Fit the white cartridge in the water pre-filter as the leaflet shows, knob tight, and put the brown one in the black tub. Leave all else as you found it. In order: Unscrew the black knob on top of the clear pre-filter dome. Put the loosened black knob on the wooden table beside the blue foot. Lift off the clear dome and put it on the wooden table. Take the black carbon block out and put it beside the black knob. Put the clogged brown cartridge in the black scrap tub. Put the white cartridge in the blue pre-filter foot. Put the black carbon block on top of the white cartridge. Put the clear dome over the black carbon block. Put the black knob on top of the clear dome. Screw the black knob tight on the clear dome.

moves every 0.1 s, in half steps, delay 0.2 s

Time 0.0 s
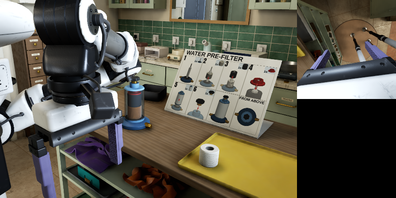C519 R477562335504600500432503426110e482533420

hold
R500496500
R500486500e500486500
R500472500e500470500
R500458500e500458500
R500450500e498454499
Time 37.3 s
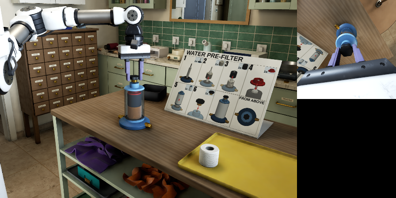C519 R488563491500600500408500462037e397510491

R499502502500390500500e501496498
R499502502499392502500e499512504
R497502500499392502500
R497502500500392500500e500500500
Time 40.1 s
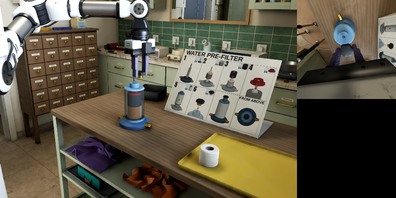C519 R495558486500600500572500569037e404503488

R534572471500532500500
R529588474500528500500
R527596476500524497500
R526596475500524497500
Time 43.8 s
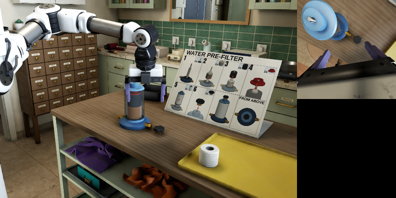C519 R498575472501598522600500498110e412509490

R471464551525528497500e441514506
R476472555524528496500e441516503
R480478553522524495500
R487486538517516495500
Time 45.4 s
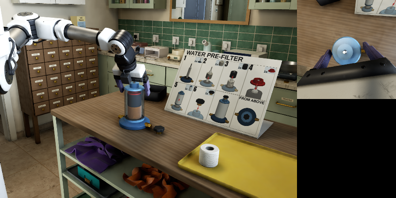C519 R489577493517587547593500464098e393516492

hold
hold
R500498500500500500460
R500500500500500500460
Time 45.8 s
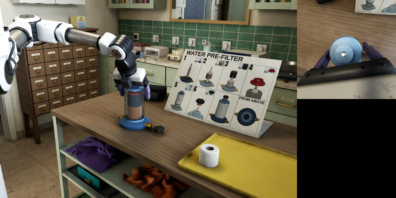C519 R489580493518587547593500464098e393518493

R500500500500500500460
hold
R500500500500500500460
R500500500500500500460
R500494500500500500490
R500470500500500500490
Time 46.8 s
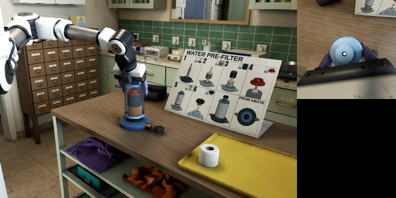C519 R489574494518587547593500464079e392515492

R500410500
R500410500
R502412501
R506426502e510492498
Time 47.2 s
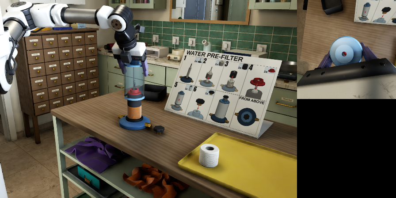C519 R489555493518587547593500464079e391506489

R516442503500504500500e522514508
R542468508500510500500e540518512
R567488513500516500500e553508507
R575514512501518498500
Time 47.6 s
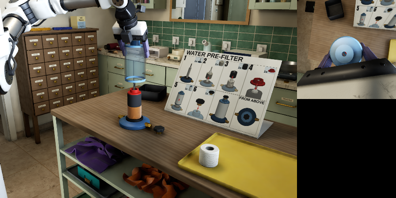C519 R491539494518587546593500463079e393504488

R570538513501516498500
R558568514501512498500
R550588515501510498500
R546600514500510500500
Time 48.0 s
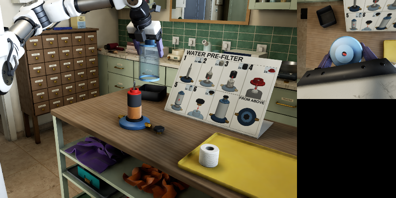C519 R505541496523587544588500453079e404507490

R544600512500510500500
R544600512500510500500
R541596513501508498500
R532580511501506498500
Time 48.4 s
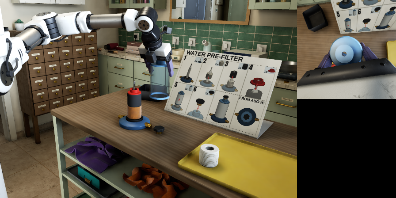C519 R516561499526587542584500447079e411517492

R523558506498506499500
R513530503
hold
hold
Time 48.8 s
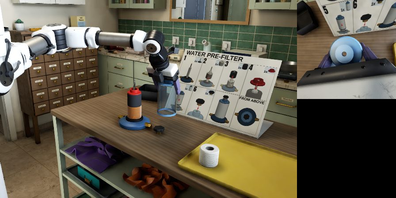C519 R523578502529587541582500442079e417526493

hold
R497518500
R497534500
R500534500
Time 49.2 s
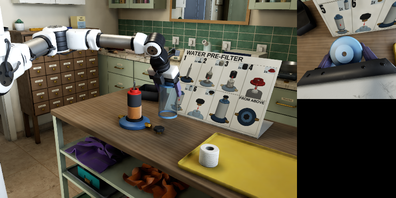C519 R524579502529587540581500442079e417526493

R501524498
R498512499
R498506499
hold
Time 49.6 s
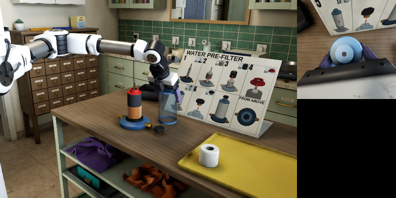C519 R523585502529587541581500442079e417530494

hold
R500506500500500500531
hold
hold
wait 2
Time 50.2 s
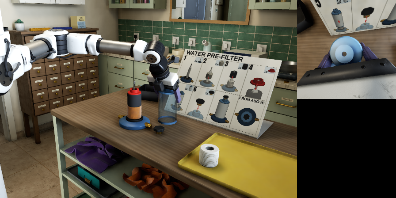C519 R523586502529587541581500442084e417529494

hold
R497484497
R493460492
R489436486
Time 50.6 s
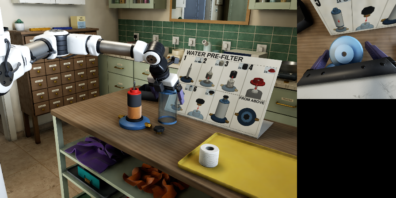C519 R523586502529587541581500442110e417530494

R485424483
R473428483
R453440485501498498500
R432456486501498498472
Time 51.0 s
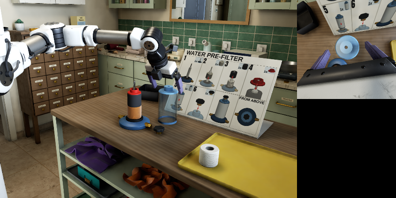C519 R521572498529586541581500442110e415524493

R413468483504500498500
R403484480504500498500
R402498475505498497500
R415508472
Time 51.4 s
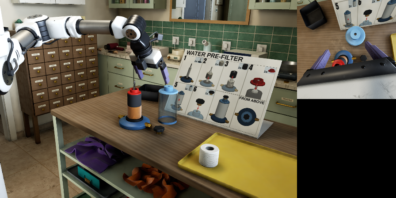C519 R505563495531585543582500442109e402518493

R435516476503500500500
R461514484501500498500
R485508493
R497502497
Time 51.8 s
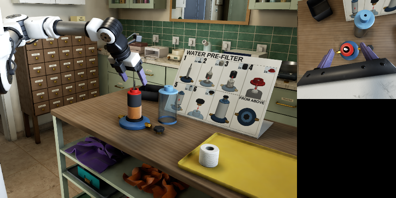C519 R488565490532583546582500443082e384518491

hold
hold
R502524504500500500491
R504548508
R505556509
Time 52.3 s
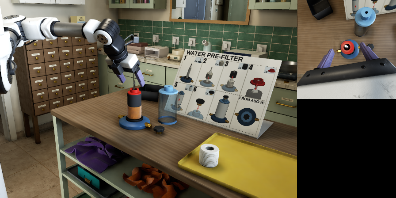C519 R487566489532583546582500443082e382518491

R507550508
R505542504
R503534503
R502518501
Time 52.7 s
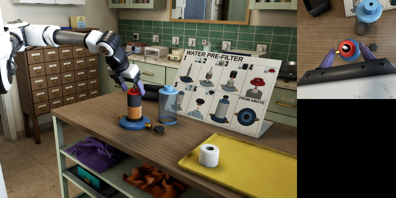C519 R488576491532583546582500443073e383523492

R500506503
hold
R500500500
R500500500500500500460
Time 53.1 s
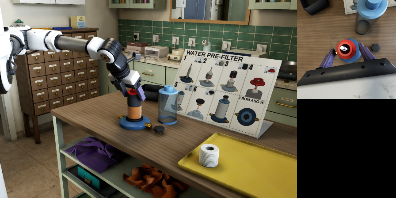C519 R489581492532583546582500443073e384526493

R500500500500500500460
R500500500500500500460
hold
R500500500500500500460
R500500500500500500460
R500494500500500500490
